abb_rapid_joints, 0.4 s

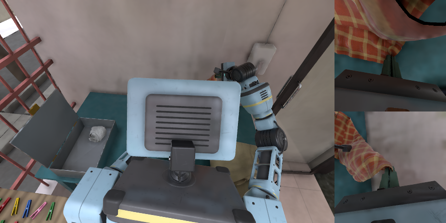R joints 127 25 -49 72 62 -77 -72, 758 -159 1040, 71 34 -61, 59 18 79, 2. L joints 111 -15 -55 44 43 -99 30, 643 -70 734, 12 1 -99, -30 -95 -5, 2. Torso joints 230. Base. Camera -32 17 1569, 67 8 -74, 14 -99 2
T_ROB_R: MoveAbsJ [127.1,24.9,-49.1,72.0,61.8,-77.4,-71.9], vmax, fine, tool0;
T_ROB_R: g_MoveTo 2.0;
T_ROB_L: MoveAbsJ [110.7,-15.1,-54.8,44.0,43.3,-98.8,30.0], vmax, fine, tool0;
T_ROB_L: g_MoveTo 2.4;
Set_torso [229.7];
Set_base [0.0,0.0,0.0];

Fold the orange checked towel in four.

T_ROB_R: MoveAbsJ [127.1,24.3,-47.7,70.2,63.8,-79.2,-68.2], vmax, fine, tool0;
T_ROB_R: g_MoveTo 0.0;
T_ROB_L: MoveAbsJ [110.6,-12.5,-56.3,48.8,45.9,-99.3,30.9], vmax, fine, tool0;
T_ROB_L: g_MoveTo 0.0;
Set_torso [230.6];
